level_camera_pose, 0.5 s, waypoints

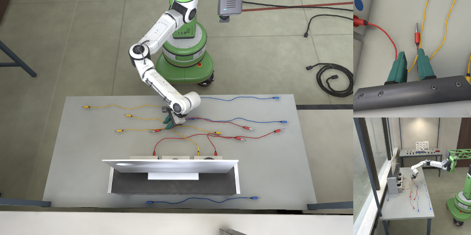R -94 1101 425, -54 82 -20, -34 0 94, 24. Base. Camera 1181, -4 92 39, 100 4 0
R476775356446582480466500594024 B500500500

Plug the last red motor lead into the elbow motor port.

R472781358445582485473500596024
